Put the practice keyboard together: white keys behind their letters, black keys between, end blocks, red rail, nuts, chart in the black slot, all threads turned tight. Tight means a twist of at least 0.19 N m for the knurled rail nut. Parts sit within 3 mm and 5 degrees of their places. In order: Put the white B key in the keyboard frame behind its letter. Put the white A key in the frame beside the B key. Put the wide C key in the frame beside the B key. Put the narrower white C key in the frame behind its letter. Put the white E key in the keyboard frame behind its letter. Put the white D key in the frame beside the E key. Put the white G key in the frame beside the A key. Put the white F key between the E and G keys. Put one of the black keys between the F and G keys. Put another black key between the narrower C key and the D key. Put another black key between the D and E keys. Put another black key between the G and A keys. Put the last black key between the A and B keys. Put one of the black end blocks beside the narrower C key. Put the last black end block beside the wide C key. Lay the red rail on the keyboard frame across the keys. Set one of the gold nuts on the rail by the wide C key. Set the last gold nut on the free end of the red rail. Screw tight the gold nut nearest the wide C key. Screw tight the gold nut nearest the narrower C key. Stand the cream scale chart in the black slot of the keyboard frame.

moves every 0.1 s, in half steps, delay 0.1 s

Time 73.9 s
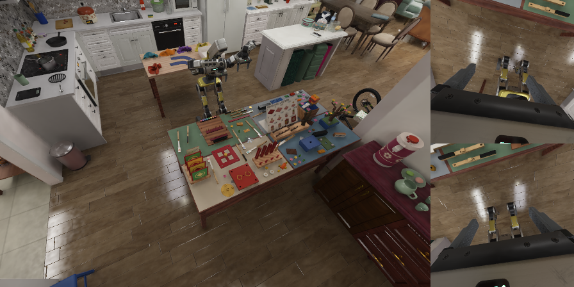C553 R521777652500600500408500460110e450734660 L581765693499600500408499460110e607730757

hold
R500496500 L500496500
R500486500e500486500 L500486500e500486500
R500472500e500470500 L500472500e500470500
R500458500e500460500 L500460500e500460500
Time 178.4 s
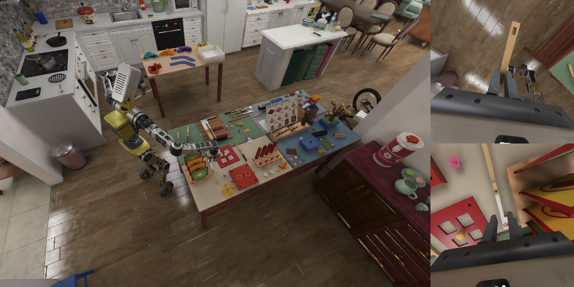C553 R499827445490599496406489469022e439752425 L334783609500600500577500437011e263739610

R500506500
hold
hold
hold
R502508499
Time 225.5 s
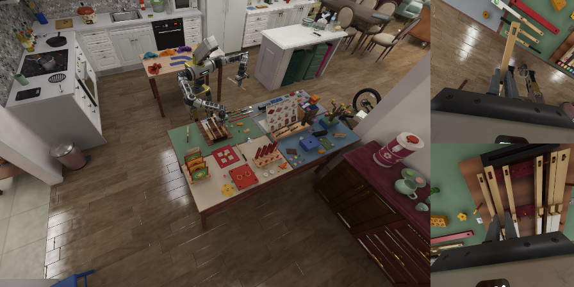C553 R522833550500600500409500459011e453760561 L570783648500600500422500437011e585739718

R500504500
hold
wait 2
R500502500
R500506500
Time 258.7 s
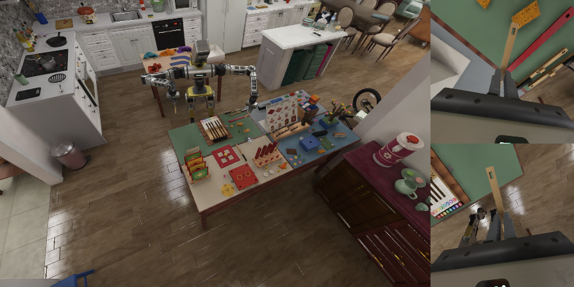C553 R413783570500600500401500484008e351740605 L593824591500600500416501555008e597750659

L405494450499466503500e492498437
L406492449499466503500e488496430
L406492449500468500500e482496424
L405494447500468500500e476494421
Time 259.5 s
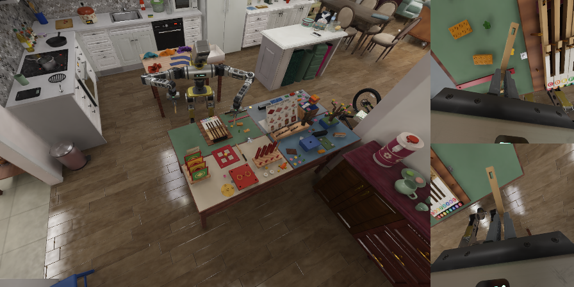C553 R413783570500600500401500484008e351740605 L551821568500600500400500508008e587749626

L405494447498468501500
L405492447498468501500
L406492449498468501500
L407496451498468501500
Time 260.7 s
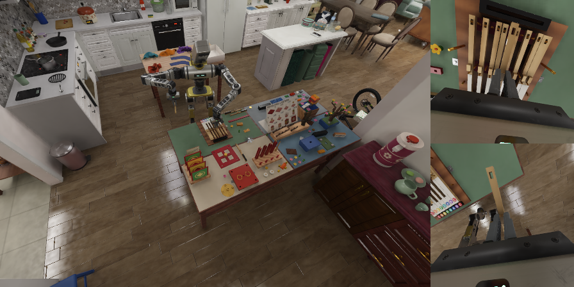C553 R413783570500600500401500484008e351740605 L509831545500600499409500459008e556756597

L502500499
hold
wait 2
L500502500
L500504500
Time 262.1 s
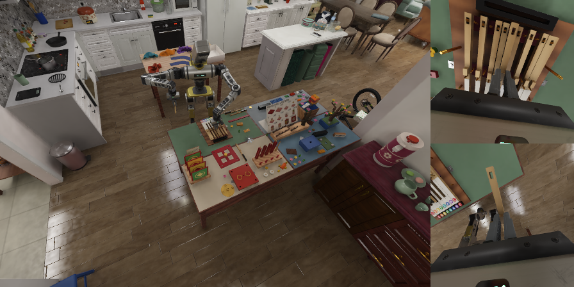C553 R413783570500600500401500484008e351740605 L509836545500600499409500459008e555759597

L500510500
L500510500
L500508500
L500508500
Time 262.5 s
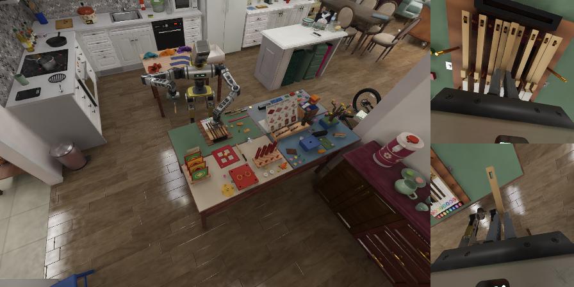C553 R413783570500600500401500484008e351740605 L509838545500600499409500459008e554760597

L498510501
L498510501
L500510500
L500508500
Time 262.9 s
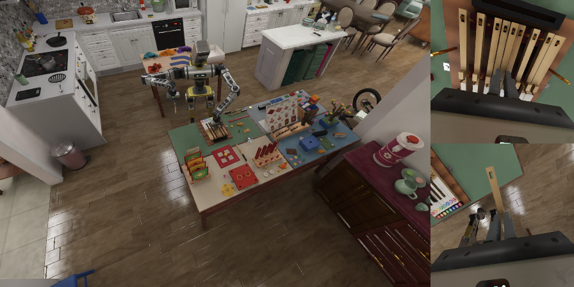C553 R413783570500600500401500484008e351740605 L509840545500600499409500459008e554761597

L500506500
hold
L500500500500500500510
L500500500500500500507
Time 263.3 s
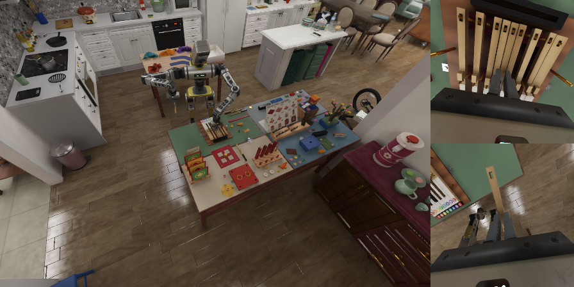C553 R413783570500600500401500484008e351740605 L509841545500600499409500459019e554762597

hold
hold
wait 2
L502486499e501486497
L502470499
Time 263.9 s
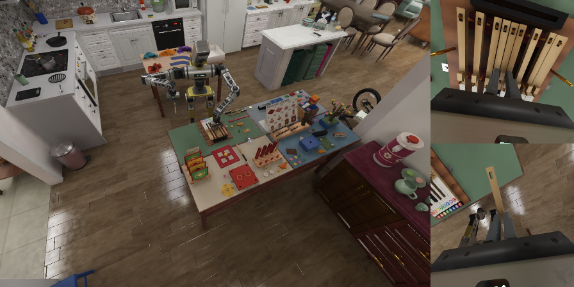C553 R413783570500600500401500484008e351740605 L509840545500600500409500459015e554760597

L502444503500498500500
L507422512500494500500
L524420532500486500500
L540434555500476500500e567454537
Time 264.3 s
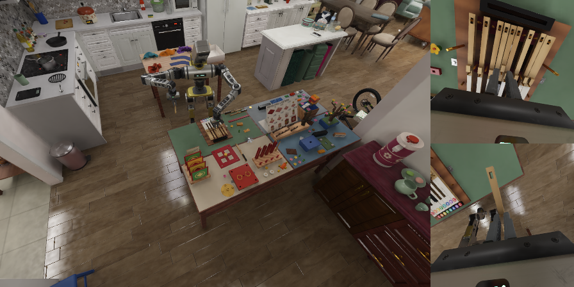C553 R413783570500600500401500484008e351740605 L510827547500600499410500456015e560752599

L555456572500466500500
L562474584503462501500
L565484589503460501500
L565486589500460500500
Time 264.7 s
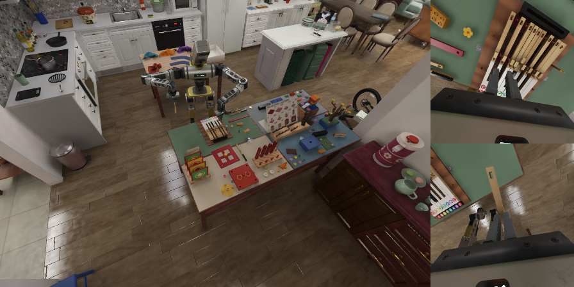C553 R413783570500600500401500484008e351740605 L523818563500600499424500435015e577747613

L565484589500460500500
L567484588503458501500
L567486588503458501500e554494601
L564486587503460501500e545496606
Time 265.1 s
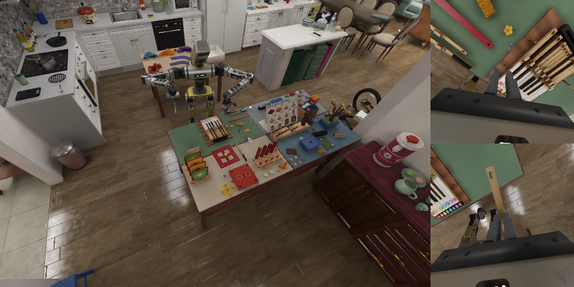C553 R413783570500600500401500484008e351740605 L537814582500600499447499415015e591746634

L557488580502464499500e537502604
L550490568502470499500
L536492548500478500500
L522496529500488500500
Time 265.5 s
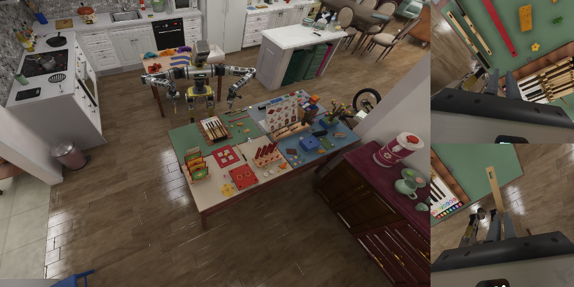C553 R413783570500600500401500484008e351740605 L549811599500600499470499404015e596747654

L510498513502494499500
hold
hold
B500500502
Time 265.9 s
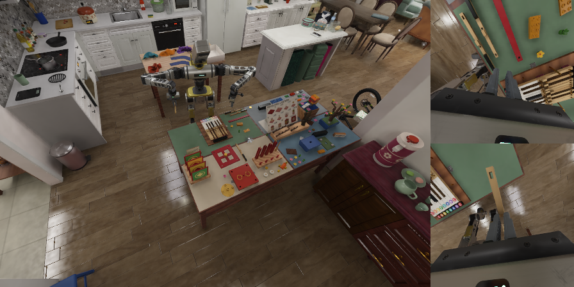C553 R413783570500600500401500484008e351740605 L551811601500600500474500403015e597747656

B500500511
B500500528
R503500501 L503500501 B500500544
R504500500 B500500552
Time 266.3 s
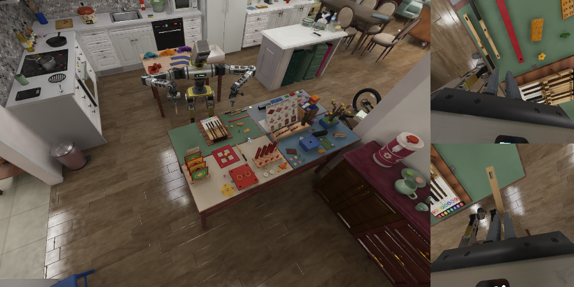C553 R418783567500600500402500478008e356740596 L554811606500600500480500402015e597747666

B500500550
B500500537
B500500518
R497500499
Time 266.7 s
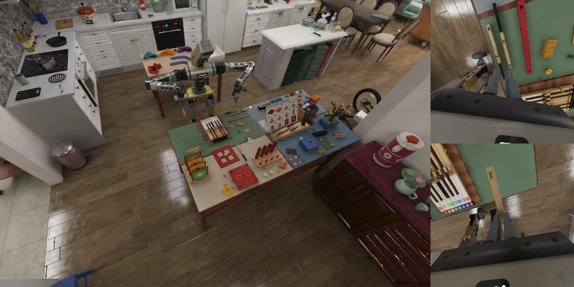C553 R433783562500600500406499466008e365740584 L562811618500600500493500400015e596747682

R496500500 L499500498
hold
hold
hold
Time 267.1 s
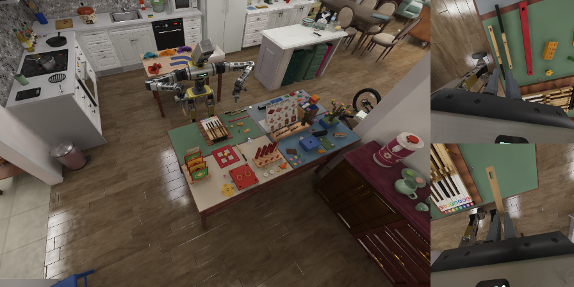C553 R432783562500600500406500466008e364740585 L562811618500600500493500400015e596747681

L501508502500494500505
L500518504500486500500
L503536510500474500500
L505552513500462500500
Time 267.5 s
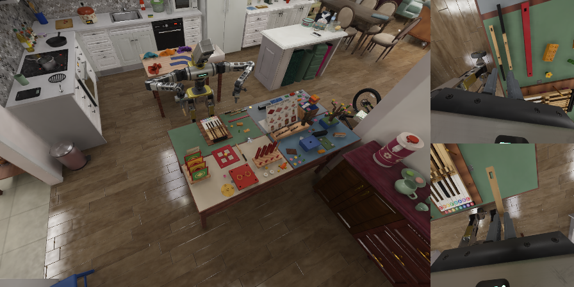C553 R432783562500600500406500466008e365740585 L562814619500600500500500400020e596748682

L507568515498454501500
L505580516498452501500
L505582513500462500500
L502574508500476500500
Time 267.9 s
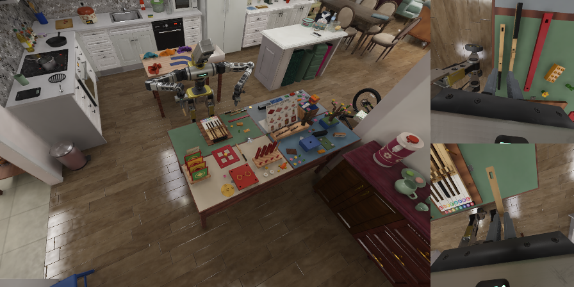C553 R432783562500600500406500466008e365740585 L563829622500600500533500406020e596752682

L502554503500488500500
L501534502
L500516500
hold
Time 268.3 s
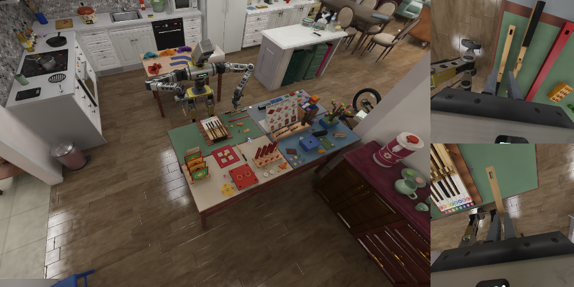C553 R432783562500600500406500466008e365740585 L563840623500600500541500409020e596754679

hold
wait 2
L500506500
L500514500
L501522502
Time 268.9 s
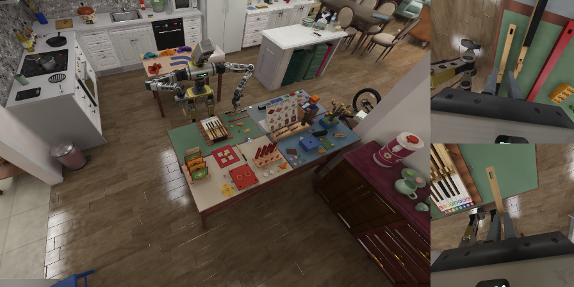C553 R432783562500600500406500466008e365740585 L563842623500600500541500409020e596754678

L500526500
L500524500e500502484
L500516500
L500508500
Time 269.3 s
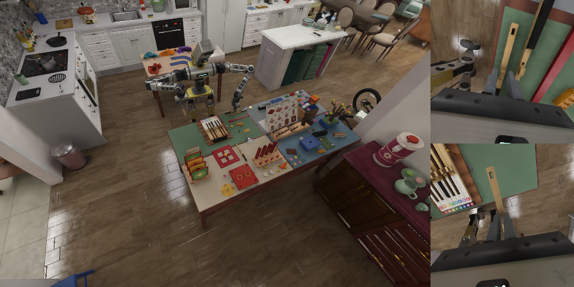C553 R432783562500600500406500466008e365740585 L564846623500600500541500409020e596755676

hold
L500500500
L500500500500500500479
hold
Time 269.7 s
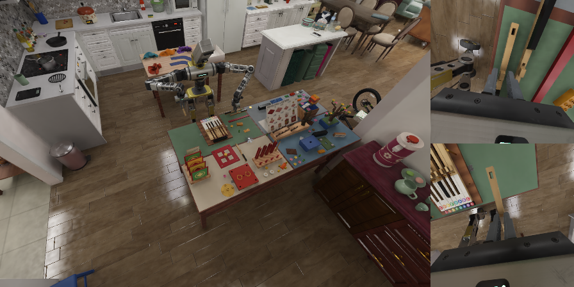C553 R432783562500600500406500466008e365740585 L563847623500600500541500409009e596755676

hold
hold
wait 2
L500486500
L500468500
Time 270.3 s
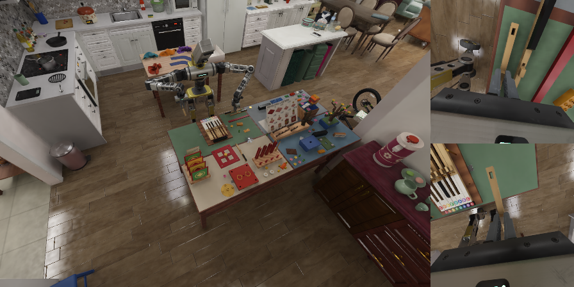C553 R432784562500600500406500466008e365740585 L563846623500600500541500409008e596755676

L499444498
L496424493500504500500
L487420475500516500500
L477428453500530500500
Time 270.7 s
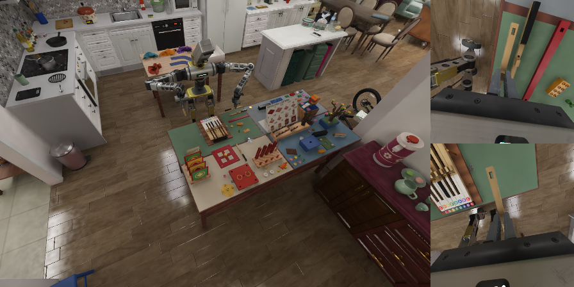C553 R432783562500600500406500466008e365740585 L562831621500600500536500407008e596752680

L462452429500544500500
L454474411500554500500e493486388
L450484404500560500500
L450486404499562498500
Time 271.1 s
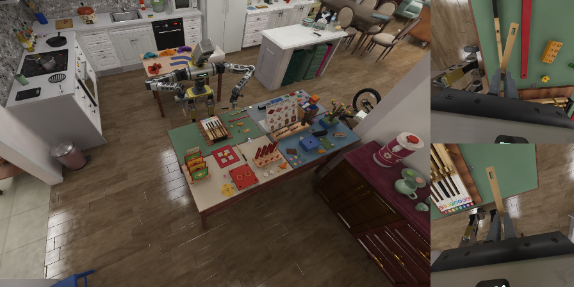C553 R432784562500600500406500466008e365740585 L553823602500600500497500400008e595749658

L448488405499560498500
L450490404500560500500
L450490404500560500500
L450488404498560501500e447492415
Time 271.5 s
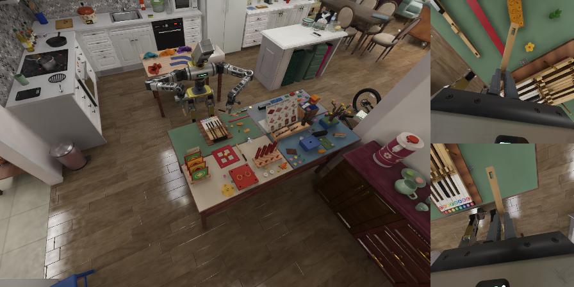C553 R432783562500600500406500466008e365740585 L542821582500600500453501412008e586748636

L450488404498562501500
L451490406499560498500
L454498411499558498500
L458510418499552498500
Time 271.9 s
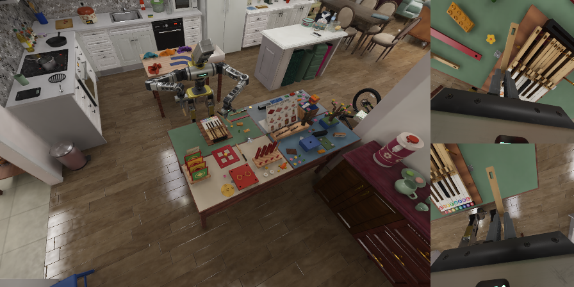C553 R432783562500600500406500466008e365740585 L531819561500600500419500441008e572749619

L469534441498538501500
L483554464498522501500
L495550484497510499500
L500536496
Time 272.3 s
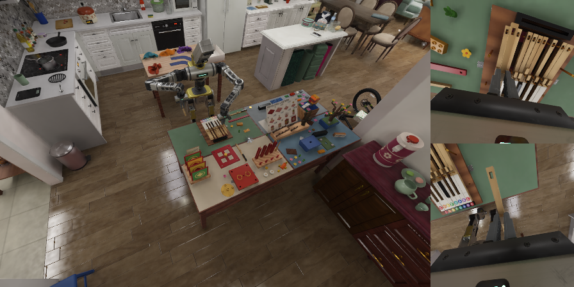C553 R432783562500600500406500466008e365740585 L526828552500600499409500458008e562755612

L502518499500500500500
L501506502
hold
hold
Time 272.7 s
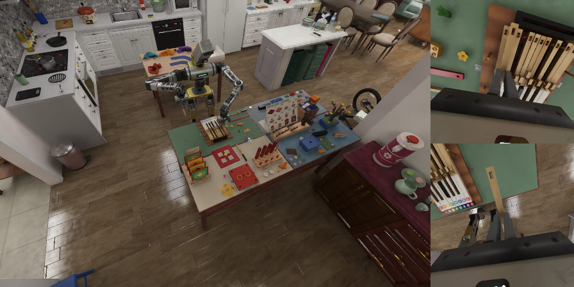C553 R432783562500600500406500466008e365740585 L526831552500600499409500458008e562757612

hold
L500500500
L496502500
L494504501
L496506500
L497508499e496498498
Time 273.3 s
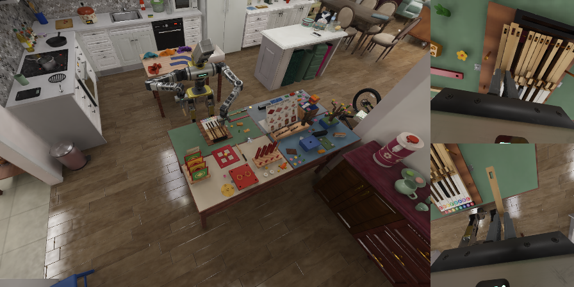C553 R432783562500600500406500466008e365740585 L525831552500600499409500458008e562757612

L498510501e495498496
L500508500
L500510500
L500510500
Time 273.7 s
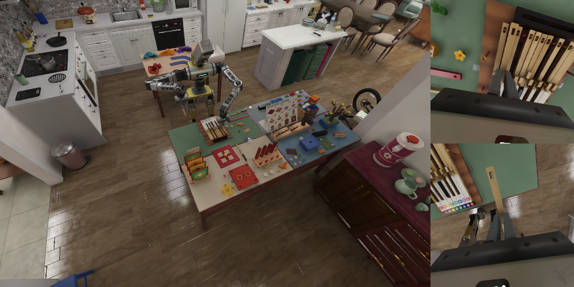C553 R432783562500600500406500466008e365740585 L525833552500600499409500458008e561757611

L500510500
L500510500
L500510500
L500510500
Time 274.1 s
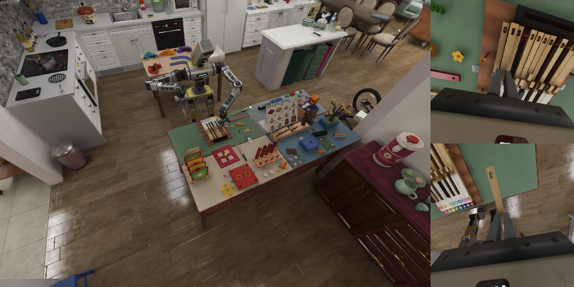C553 R432783562500600500406500466008e365740585 L525836552500600499409500458008e560759611

L500510500
L500510500
L500508500
L500508500
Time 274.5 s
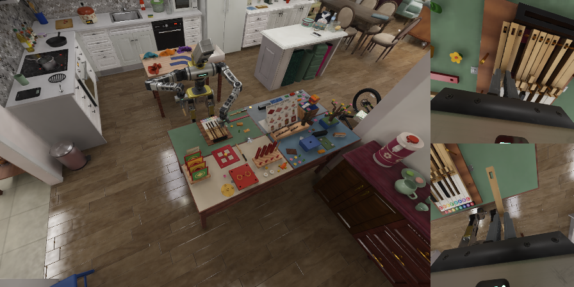C553 R432783562500600500406500466008e365740585 L525838552500600499409500458008e560760611

L500510500
L500510500
L500508500
L500506500
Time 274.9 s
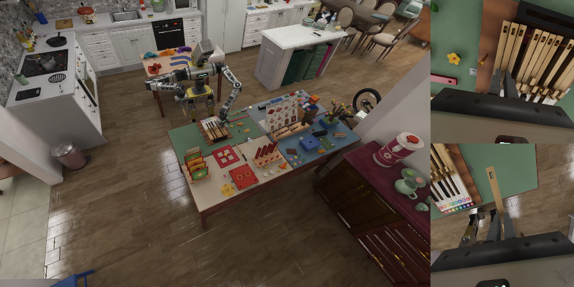C553 R432783562500600500406500466008e365740585 L525840552500600499409500458008e560761611

hold
L500500500500500500510
L500500500500500500507
hold
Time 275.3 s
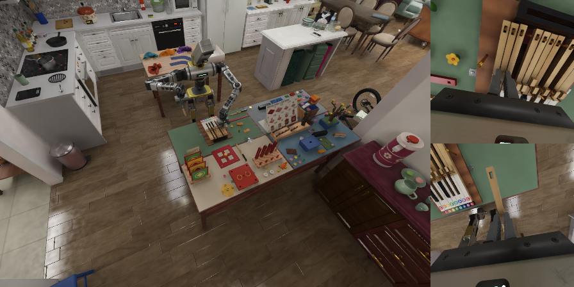C553 R432783562500600500406500466008e365740585 L525841552500600500409500458017e559761611

hold
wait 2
L500486500
L501468502500502500500
L503444505500504500500
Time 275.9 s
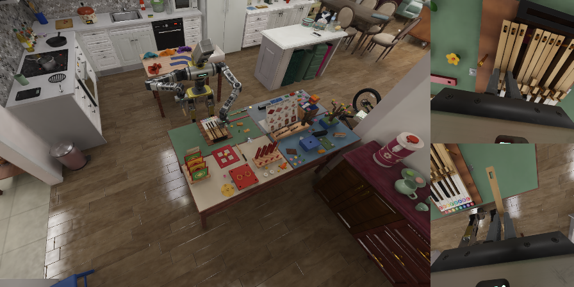C553 R432783562500600500406500466008e365740585 L525838552500600499409500459015e560760611

L507428512500508500500
L522432529500520500500e542456524
L535450551502536499505e556460539
L550478572502550499500e569474557
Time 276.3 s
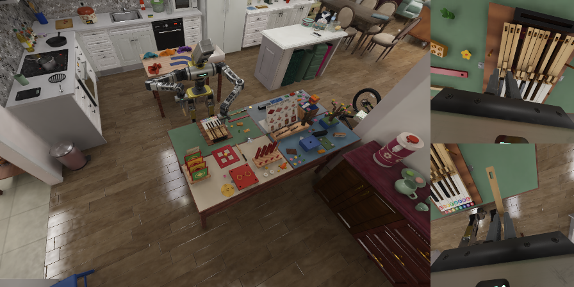C553 R432784562500600500406500466008e365740585 L528825557500600499405500470018e569751617

L559500583502560499500
L564512590502564499500
L564514590503566501500
L564514590503566501500
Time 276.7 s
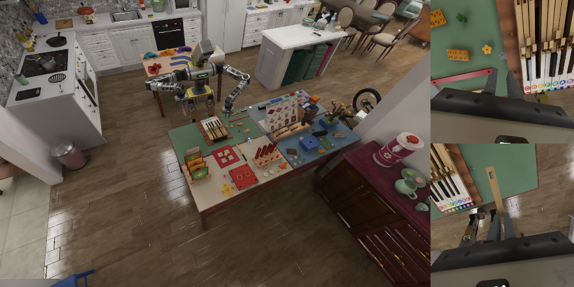C553 R432783562500600500406500466008e365740585 L541824575501600499401501515020e585750634

L564514590502566499500e550494591
L564512590502566499500
L564510590502564499500
L561514589500564500500
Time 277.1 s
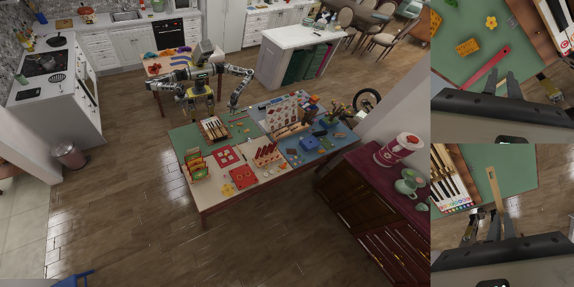C553 R432783562500600500406500466008e365740585 L555827595500600499420501560020e594749655

L559516586500562500500
L552522574502554499500
L540528555502542499500
L524532532502524499500
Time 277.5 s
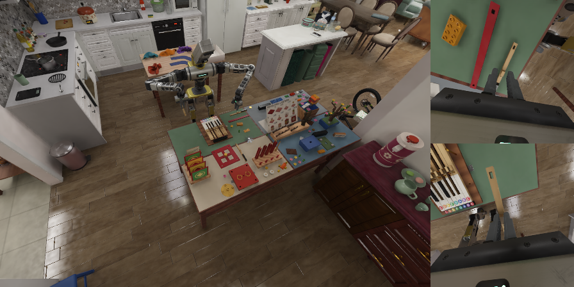C553 R432783562500600500406500466008e365740585 L567831612500600499453501588020e597751675

L510528513502510499500
L504516502
hold
hold
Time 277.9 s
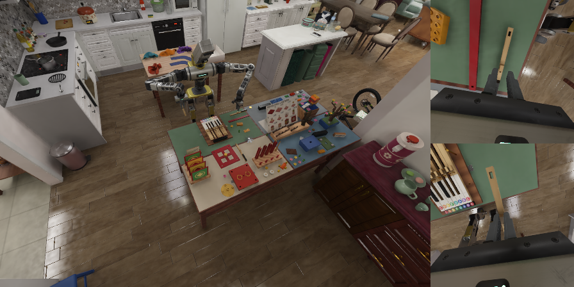C553 R432784562500600500406500466008e365740585 L569836615500600500460500592020e597752676

hold
hold
L502506499
L504514500
L504524502
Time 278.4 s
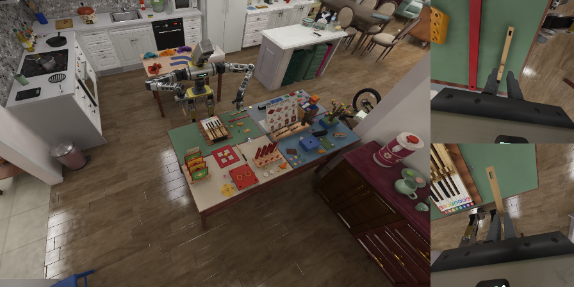C553 R432783562500600500406500466008e365740585 L570837615500600500459500591020e597752675

L504530502
L503534501e500504484
L502534499
L499526498
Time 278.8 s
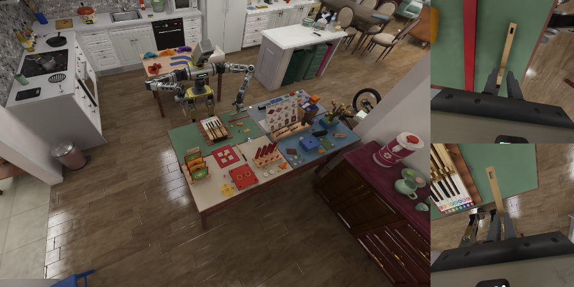C553 R432784562500600500406500466008e365740585 L570844615500600500460500591020e597753672

L498518501
hold
L500502500
L500500500500498500480
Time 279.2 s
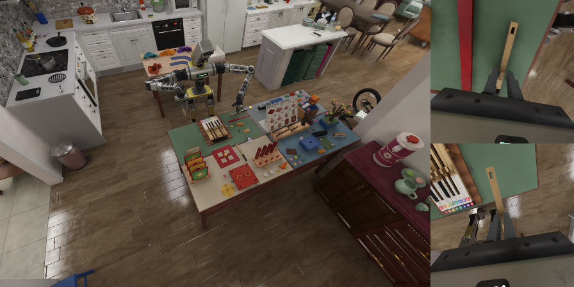C553 R432783562500600500406500466008e365740585 L570847616500600500459500591020e596754671

hold
hold
hold
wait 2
L502488499
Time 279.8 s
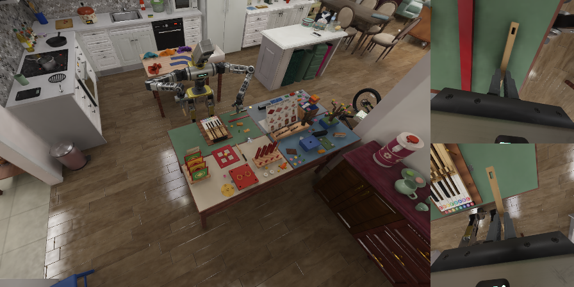C553 R432783562500600500406500466008e365740585 L570847616500600500459500591008e596754671

L500472500
L497446499
L496426498500496500500
L490420492500480500500
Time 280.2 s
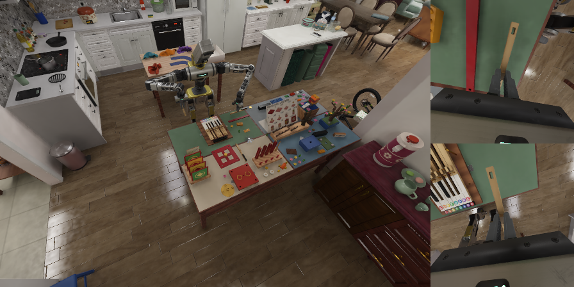C553 R432783562500600500406500466008e365740585 L570836615501600499458501591008e597751676

L481428488501462502500
L473448481501446502500
L467468476500436500500e503488466
L463480469500432500500e497488453
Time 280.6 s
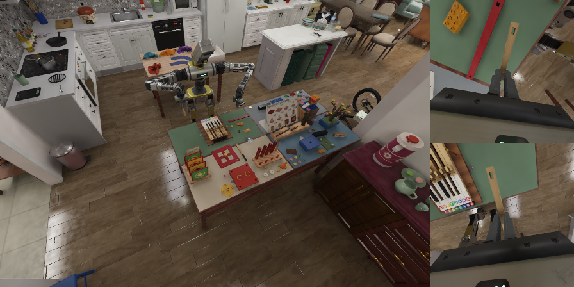C553 R432783562500600500406500466008e365740585 L564824611500600500427500568008e597749673

L456486459500432500500e496492439
L447490443500436500500e491496419
L441490426498442501500e482496404
L439492418498452501500e472496400
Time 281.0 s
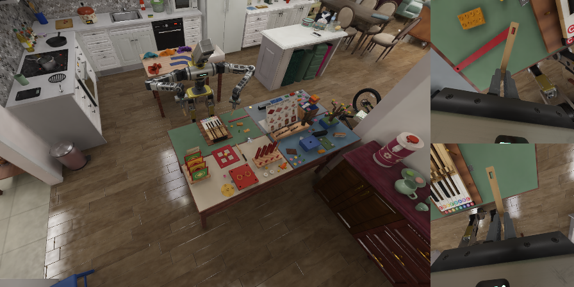C553 R432783562500600500406500466008e364739585 L553821599500600500404500527008e594747656

L440492415498462501500e465496402
L439492413498466501500e457496405
L439492413498466501500
L440494415500468500500
